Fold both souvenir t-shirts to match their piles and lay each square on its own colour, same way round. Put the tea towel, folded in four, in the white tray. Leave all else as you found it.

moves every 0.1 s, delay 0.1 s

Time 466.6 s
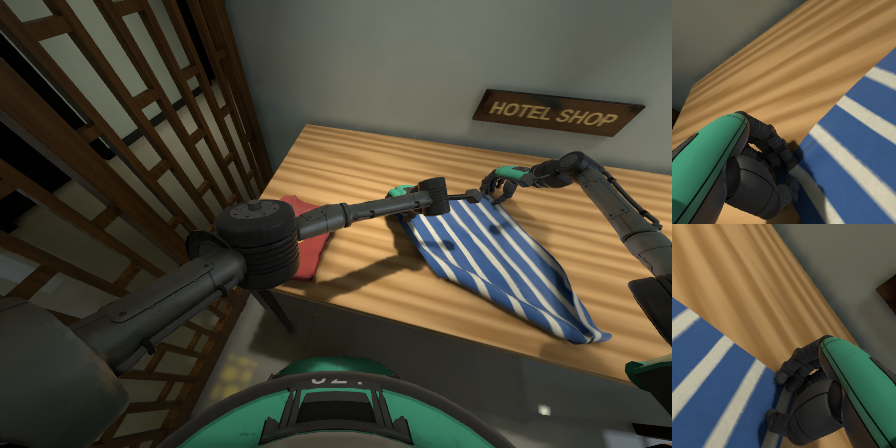C553 R620624372499600503473497596026t515525624i521566625m504566625r487566622l472568609e607564269 L548626354499600504507504400004t517457619i521440623m504435624r487434622l473432610e475560290 E500548

Ri500496500m500496500r500496500l500496500 L500502499t501487495i499509498m500506499r500504500l500505500
R500505498t500505500i500496500 L501502499m500505500r500505500
Rt500505500i500495500m500496500r500495500l500495500 L500503499t501489496i500510498m500504500r500504500l500504499
R500505499t500505500 L500504498t502487494i500512496m500504499r500504500l500504500
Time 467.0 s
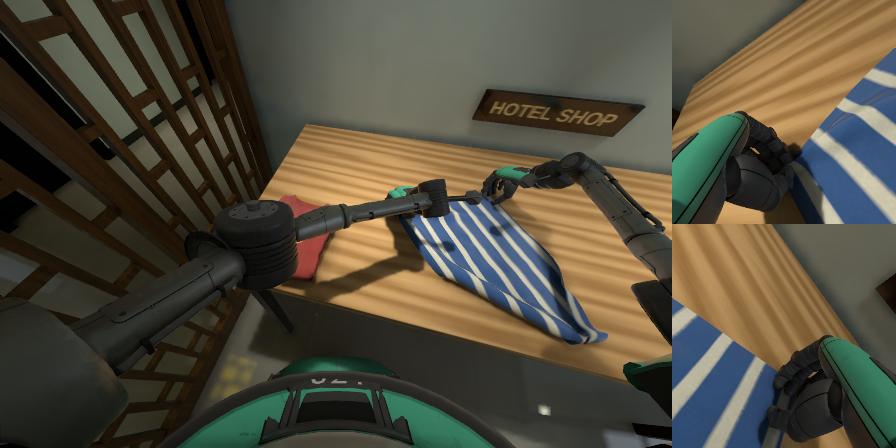C553 R620624372499600503473497596017t515530625i521561626m504561625r487562622l472564609e607564269 L548626354500600504507504400000t516454619i520441624m504442623r487439622l473437609e475560291 E500548

R500505499t500505500i500495500m500495500r500495500l500496500 Lt502486494i500513496m500504499r500504500l500504500
R500505499t500506500 L500504499i500514496r500504500l500503500
R500505499t501507498i500496499m500498499r500495500l500495500 L500504499l500502500
Rt502518494i499490497m500495498r500494500l500493500 Lt502485493i499515495m500503500r500502500l500502500
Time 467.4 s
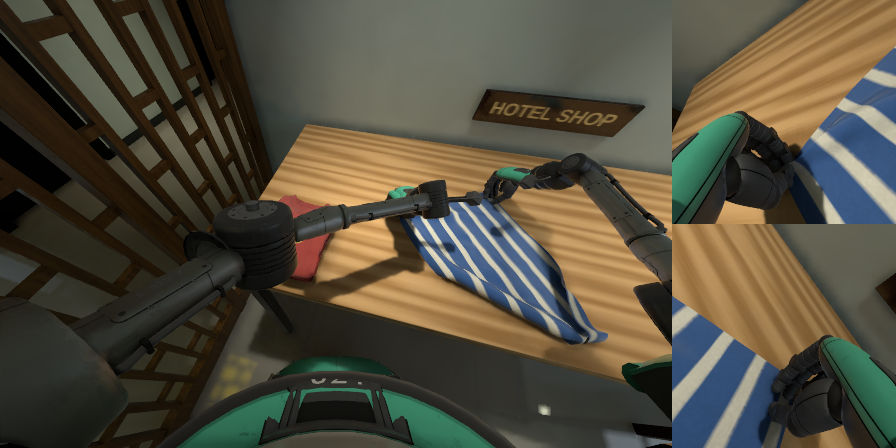C553 R620624371499600503473497596006t514535624i521556625m504557625r487557622l472559609e608565268 L548625353500600505507505400000t517453619i522441625m504444622r487444622l472441609e474561291 E500548

Rt504527488i499485494m501492497r500494500 L501504499i498516495m500504500r500502500l500502500
Rt503525488i499486494m501492497 Lt502484492m500504499l500502500
Li499516494m501504499r500502500l500502500
R500504500i499487494m500496498l500499500 Lt502482492i500517494m501504499r500502500l500502500
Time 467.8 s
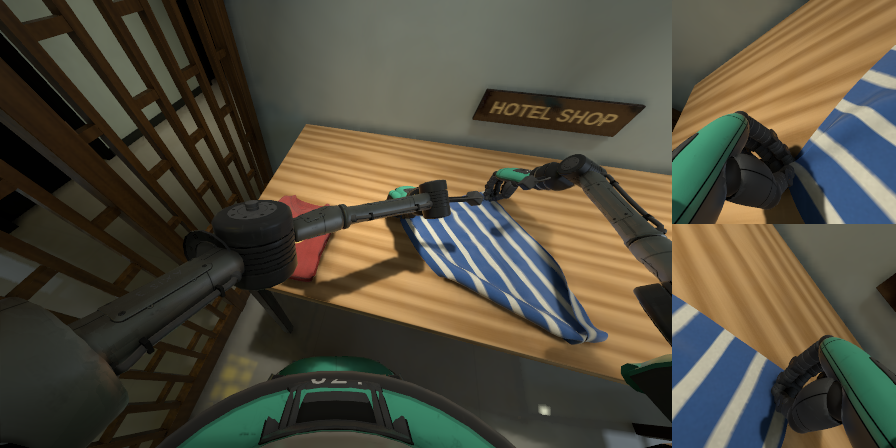C553 R620625371499600503473496596000t514546620i520552624m505552623r487551622l472553609e607565268 L549625353500600505507505400000t516453620i520441625m504446623r487446622l472444609e474561291 E500548

R500501501t501494504i501498501m499499502r500496500l500496500 L500500501500500500500
Rt501495504 Lt502482491m500505498l500502500
Rt501497503i501497500m500498501 Lt502481491i498518493r500502500l500502500
Rt501503501i500495499m500496500 Lt502481490m500506498
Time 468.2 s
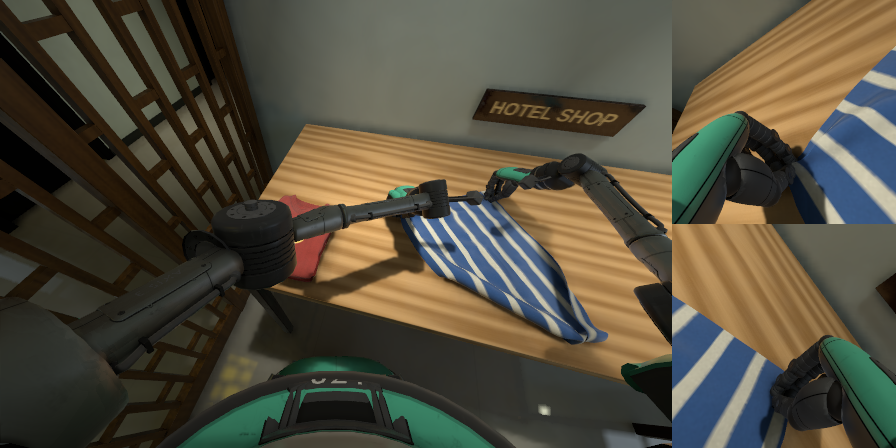C553 R620624371499600503473496596000t514542624i521552626m504550625r487547622l472549610e607565267 L548625353500600505507505400000t517453621i522442626m504446624r487448622l472446609e474560290 E500548

R500502499t501504500m500496500 Li498518493
Rt501497500i500503499m500506500r500509500l500506500 Lt502480490i498519493l500501500
R501499500t501492499i499507499m500513501l500510500 L501501500r500501500
R500496500t501497500i500502500m500506500r500505500l500505500 Li497519492m500505497
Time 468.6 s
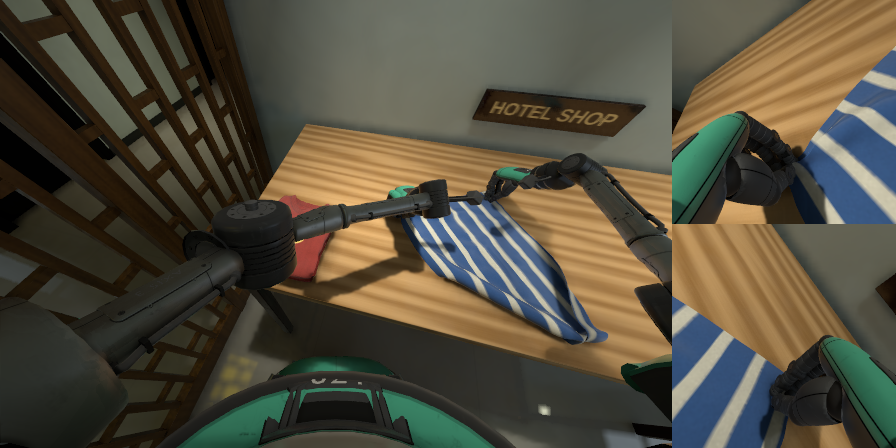C553 R620624371499600503473497596000t515540624i521554625m504555625r487553622l472554609e608565267 L548625353500600505507505400000t517453621i522442626m504447624r487449622l472447609e474560290 E500548

R499492500499501500500t501493500i500505500m500505500r500506500l500506500 Lt502479489m500506497r500501500l500501500
R498492499498502499500t500496500i500504500r500506500l501505500 Li498520492
R497495500t500491500i500510500m500508500r501508500l500510500
R497499500498501500500t500488500i500513500m500512500r501509500l498514500 Lt503479489
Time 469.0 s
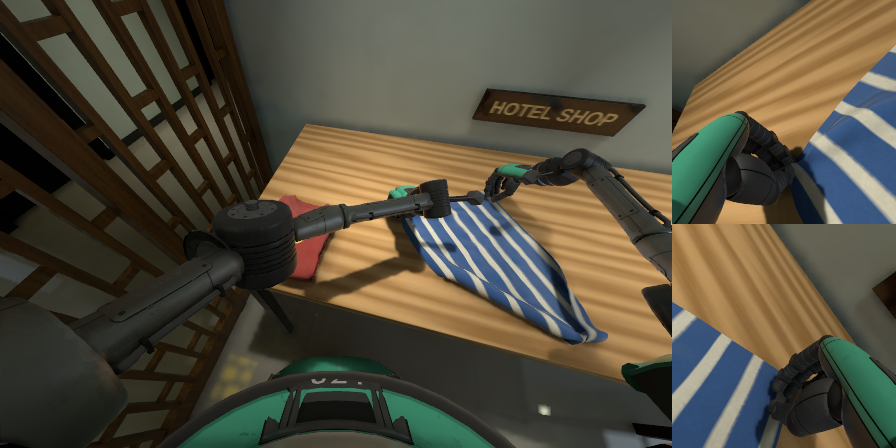C553 R619621371500600501474499597012t515533624i521560625m504561625r487560622l472562609e609564267 L549625353500600505507505400000t516453621i520442626m503448624r487450622l472448609e474560290 E500548

Rt500487500i500513500m500513500r500512500l500512500 Lr500501500
Rr500510500l501509500
Rr500507500
Rr500503500
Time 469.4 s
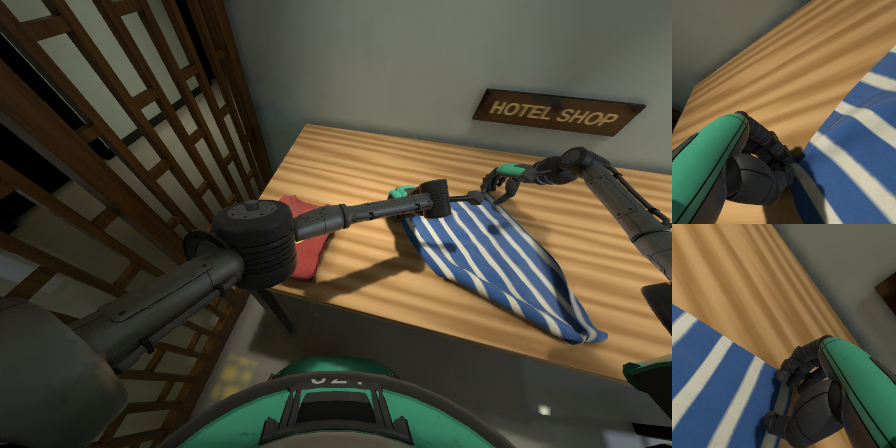C553 R619621371500600500475500597037t515521624i521573625m504573626r488573622l473575610e608563267 L549625353500600505507505400000t516453621i520442626m503448624r487451622l472448609e474560290 E500548

Rt500504500i500496500m500496500r500497500l500497500
Rt500507499i500497499m500498499
Rt501517497i499493499m500496499
Rt500502500i500499500m500499500
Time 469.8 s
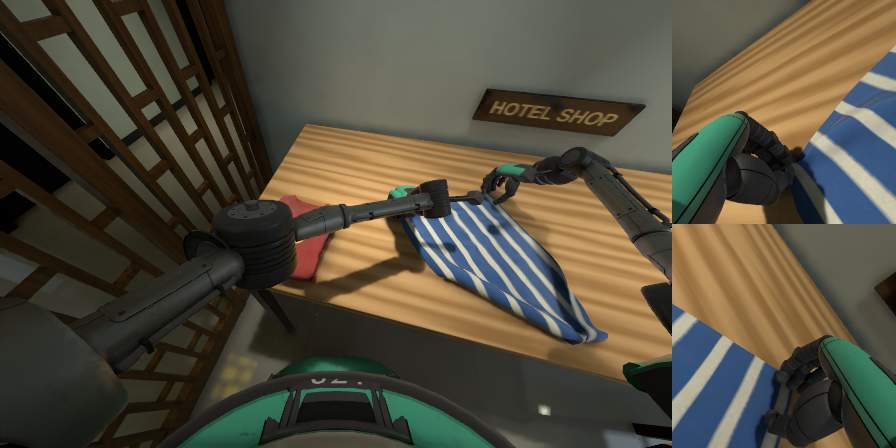C553 R619621371499600500475500597027t515528623i521569625m504571625r488570622l472573610e608563267 L549625353500600505507505400000t516453621i520442626m503448624r487451622l472448609e474560290 E500548

Rt501508498i500494499m500496499
Rt499492502i500502501m500500501
Rt499490501i500505500m500503500r500504500l500503500
Rt499488502i500508501m500506501r500505500l500504500
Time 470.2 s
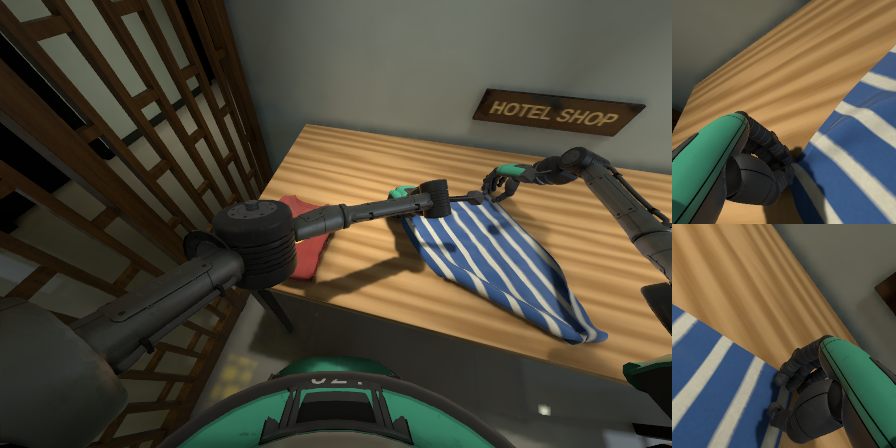C553 R619621371499600500475500597028t515526624i521569625m504570625r488570622l472573610e608563267 L549625353500600505507505400000t516453621i520442626m503448624r487451622l472448609e474560290 E500548

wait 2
Ri500501500
hold
Rt500498500i500502500m500502500r500502500l500502500
Rt500497500i500503500m500503500r500503500l500504500
hold
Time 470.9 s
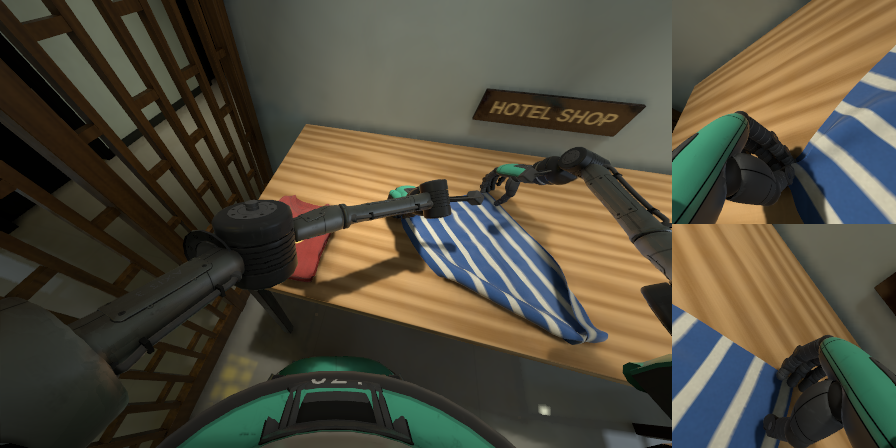C553 R619621371499600500475500597042t514518625i521576625m504576626r488576622l472578610e608563267 L549625353500600505507505400000t516453621i520442626m503448624r487451622l472448609e474560290 E500548

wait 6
R500501501
R499503501500500499500
R499504501
R500504500
